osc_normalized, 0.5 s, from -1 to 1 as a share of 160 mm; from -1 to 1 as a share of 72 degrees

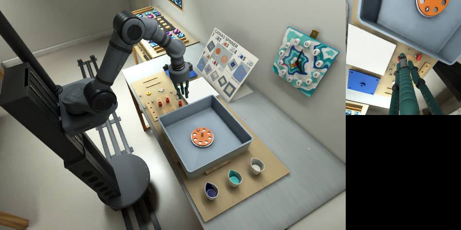R 550 -74 971, 8 0 -100, -37 -93 -3, 26. Base. Camera 228 -768 1737, 21 60 -77, 90 -43 -9

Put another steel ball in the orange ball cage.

[0.026, 0.579, -0.319, 0.006, -0.033, -0.081, 0.60, 0.000, 0.000, 0.000]
